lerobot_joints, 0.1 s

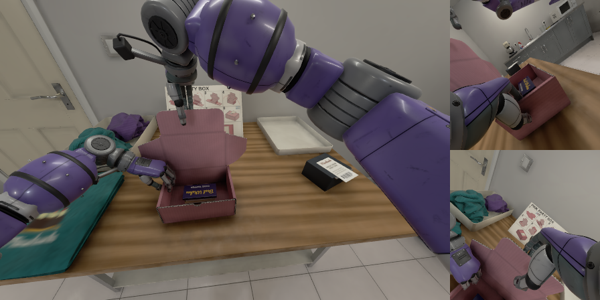R joints 131 11 -74 81 63 -91 58, 595 54 299, 3 0 -100, 99 14 3, 50, tips 15 14 124, 21 79 125, 4 79 125, -12 80 121. L joints 89 40 -56 69 115 -78 -78, 554 144 53, -1 -27 -96, 7 96 -28, 3, tips 15 -38 124, 20 -56 125, 0 -55 125, -13 -55 122. Torso joints 368. Base. Camera 190 -12 463, 80 -11 -59, -13 -99 0
{"right_j1.pos": 130.7, "right_j2.pos": 11.2, "right_j3.pos": -73.6, "right_j4.pos": 81.4, "right_j5.pos": 63.0, "right_j6.pos": -90.6, "right_j7.pos": 58.4, "right_grip.pos": 52, "right_thumb_x.pos": 15.2, "right_thumb_y.pos": 14.4, "right_thumb_z.pos": 124.1, "right_index_x.pos": 21.2, "right_index_y.pos": 79.3, "right_index_z.pos": 125.3, "right_middle_x.pos": 4.0, "right_middle_y.pos": 79.4, "right_middle_z.pos": 125.5, "right_ring_x.pos": -12.1, "right_ring_y.pos": 80.4, "right_ring_z.pos": 121.2, "left_j1.pos": 89.4, "left_j2.pos": 40.3, "left_j3.pos": -56.0, "left_j4.pos": 68.9, "left_j5.pos": 115.0, "left_j6.pos": -78.0, "left_j7.pos": -78.0, "left_grip.pos": 3, "left_thumb_x.pos": 15.3, "left_thumb_y.pos": -37.6, "left_thumb_z.pos": 123.8, "left_index_x.pos": 20.3, "left_index_y.pos": -56.0, "left_index_z.pos": 125.1, "left_middle_x.pos": 0.4, "left_middle_y.pos": -55.0, "left_middle_z.pos": 124.9, "left_ring_x.pos": -13.3, "left_ring_y.pos": -55.1, "left_ring_z.pos": 121.6, "t1.pos": 367.8, "forward.pos": 0.0, "left.pos": 0.0, "turn_left.pos": 0.0}

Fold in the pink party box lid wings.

{"right_j1.pos": 130.7, "right_j2.pos": 11.1, "right_j3.pos": -73.6, "right_j4.pos": 80.9, "right_j5.pos": 63.0, "right_j6.pos": -90.4, "right_j7.pos": 58.1, "right_grip.pos": 52, "right_thumb_x.pos": 15.3, "right_thumb_y.pos": 14.1, "right_thumb_z.pos": 124.1, "right_index_x.pos": 21.1, "right_index_y.pos": 79.4, "right_index_z.pos": 125.3, "right_middle_x.pos": 3.9, "right_middle_y.pos": 79.4, "right_middle_z.pos": 125.5, "right_ring_x.pos": -12.2, "right_ring_y.pos": 80.3, "right_ring_z.pos": 121.2, "left_j1.pos": 88.9, "left_j2.pos": 39.8, "left_j3.pos": -56.2, "left_j4.pos": 68.1, "left_j5.pos": 114.8, "left_j6.pos": -77.6, "left_j7.pos": -78.3, "left_grip.pos": 0, "left_thumb_x.pos": 21.4, "left_thumb_y.pos": -78.9, "left_thumb_z.pos": 99.4, "left_index_x.pos": 19.5, "left_index_y.pos": -31.1, "left_index_z.pos": 112.3, "left_middle_x.pos": 4.5, "left_middle_y.pos": -40.5, "left_middle_z.pos": 117.1, "left_ring_x.pos": -11.9, "left_ring_y.pos": -47.3, "left_ring_z.pos": 118.2, "t1.pos": 367.5, "forward.pos": 0.0, "left.pos": 0.0, "turn_left.pos": 0.0}
